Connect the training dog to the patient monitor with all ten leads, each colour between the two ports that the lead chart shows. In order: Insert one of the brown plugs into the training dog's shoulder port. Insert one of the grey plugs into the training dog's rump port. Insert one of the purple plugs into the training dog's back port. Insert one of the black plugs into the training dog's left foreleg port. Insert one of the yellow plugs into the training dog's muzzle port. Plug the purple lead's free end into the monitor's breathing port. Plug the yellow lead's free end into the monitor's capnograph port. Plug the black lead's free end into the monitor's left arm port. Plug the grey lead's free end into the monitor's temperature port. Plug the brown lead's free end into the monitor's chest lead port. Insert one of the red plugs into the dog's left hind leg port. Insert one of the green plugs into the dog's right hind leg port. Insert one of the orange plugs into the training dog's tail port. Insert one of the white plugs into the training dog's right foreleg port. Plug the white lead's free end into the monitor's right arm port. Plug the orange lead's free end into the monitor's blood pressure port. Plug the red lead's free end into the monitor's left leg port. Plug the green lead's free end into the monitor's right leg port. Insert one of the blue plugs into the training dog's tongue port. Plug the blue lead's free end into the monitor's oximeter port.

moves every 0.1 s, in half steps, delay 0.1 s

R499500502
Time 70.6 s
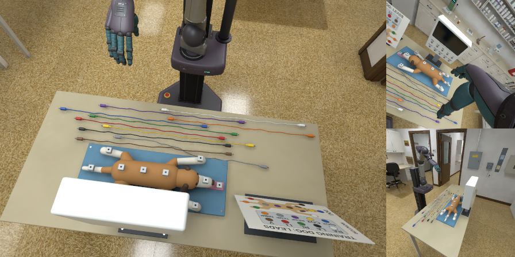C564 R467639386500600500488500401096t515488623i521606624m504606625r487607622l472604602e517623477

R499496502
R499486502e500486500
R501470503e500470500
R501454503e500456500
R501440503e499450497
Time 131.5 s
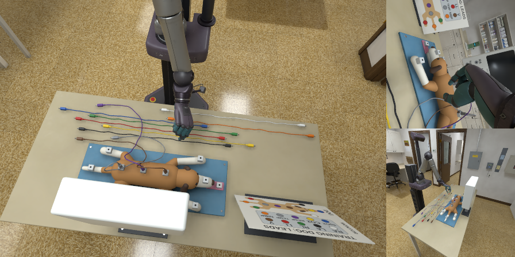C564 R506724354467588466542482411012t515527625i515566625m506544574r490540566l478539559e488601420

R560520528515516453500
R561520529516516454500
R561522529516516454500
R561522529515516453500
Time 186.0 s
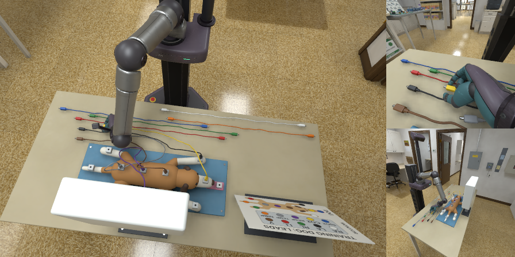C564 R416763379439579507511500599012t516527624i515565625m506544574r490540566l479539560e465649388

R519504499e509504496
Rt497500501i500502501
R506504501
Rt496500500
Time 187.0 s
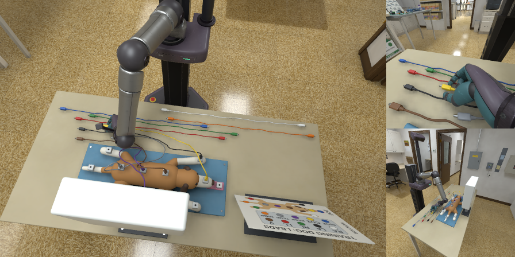C564 R418763379438578507512500599007t517531625i516562626m506543574r490540566l479539560e466649387

Rt498507499i500493499
Ri500493500
Rt498505498i500495498
Rt500511496i502489496m500500498r500501498l500501498
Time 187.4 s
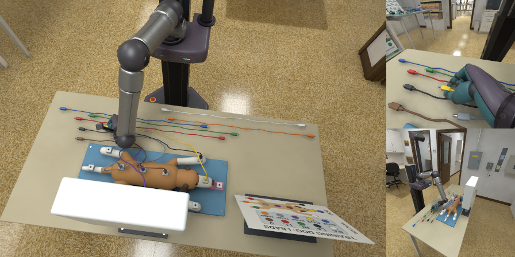C564 R418763379438578507512500599002t516534625i516558627m506543574r490540566l479539560e466649387

Rt501518493i503484492m500500497r500500497l500500497
Rt500519493m500500497
Ri503483493m500500497r500500497l501500497
Rm500500497r500500497
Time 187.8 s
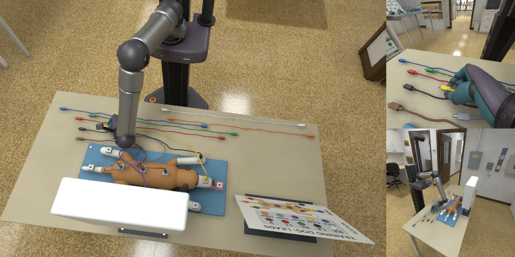C564 R418763379438578507512500599000t517535624i516558625m506544571r490540563l479539557e466649387

Rt500517494m500500497l501501498
Rm500500497r500500497l500500498
R499500502
R499492502m500500497r500501497l500500498
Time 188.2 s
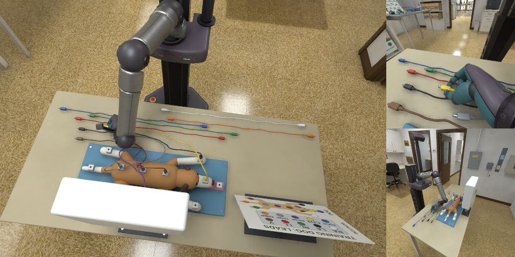C564 R418764379439579507512500599000t517535624i517558625m506544567r491540559l479539553e466649387

R499478502
R499454502t500514495i502485494m500500497l500501498
R500432500t500509498i500490497r499501498
R506406490500496500500t500507498i500492497m500501498r499501499l500501499
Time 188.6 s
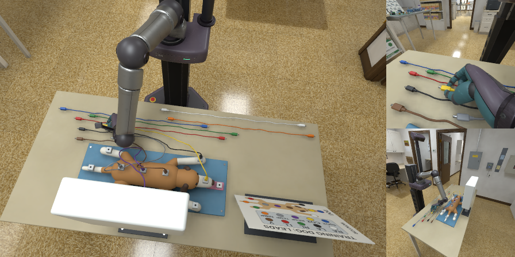C564 R418758378439579507511500599001t516535624i517558625m506544564r490541557l479540552e466644389

R511384476500492500500r499502499l500501500
R520372461500488500500t501508498e533416532
R525370450500484500500t501510497i502491497e539422533
R529372443501482498500t501511497i502489497e539430533
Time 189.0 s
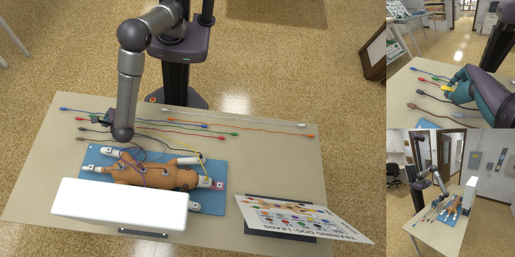C564 R421738373439579503505500600002t516534625i516558625m506545563r490543556l478541551e471631394

R529372439500480500500t501513496i502488496
R530372437500480500500t502515495i502486495
R530372437500478500500t502516495i502484494
R530372437500478500500t502518494i503483493l500501499
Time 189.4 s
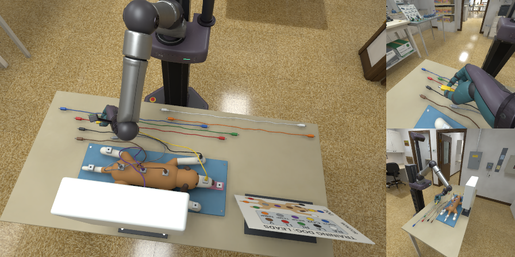C564 R426717362439579496494500600001t517535624i516558625m506545563r490543556l478541551e476620400

R533378436500478500500t501515495i502484494
R546396429500472500500t501512496i502487495
R559422423502464501500t501511496i502489496
R571454418502456501500t501513495i502487495
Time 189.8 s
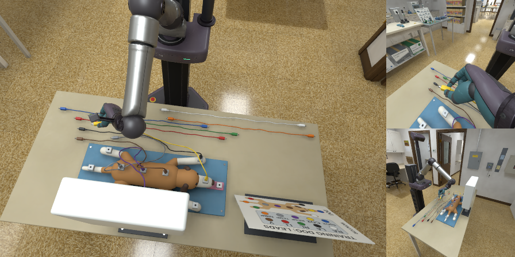C564 R433699350441580487478500598000t517536624i516557625m506545563r490543556l478542551e481615404

R578476417500452500500t501515495i503485495
R580490418500450500500t500513495i502487495
R581496419500448500500t500507498i501492497
R581500419501448498500t500506498i501492497
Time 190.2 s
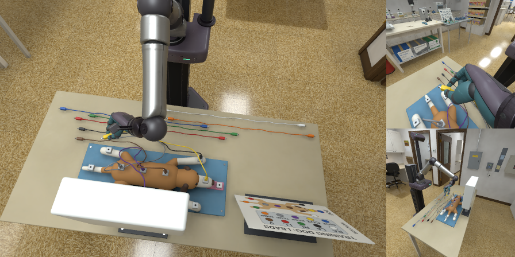C564 R446696335447580472452499588000t517536624i516557625m506545563r490543556l478542551e487615403

R581500419501450498500l501499501e538510489
R582500418499450497500i501493498
R580498418498450499500
R580498418498448499500t500509497i501491497
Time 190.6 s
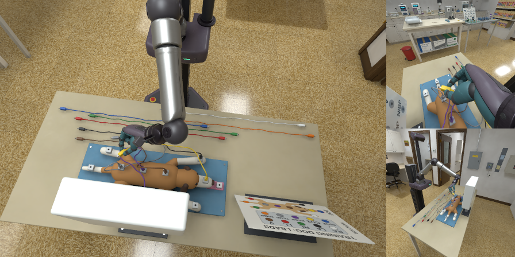C564 R461696320458580458429499570000t517536624i516557625m506545563r490543556l478541551e493617402

R580500421500448500500t500508498
R582506431501448498500t501510497i502490496
R583512445501450498500t501511497i502488496
R582522463501450498500t501514495i502487495
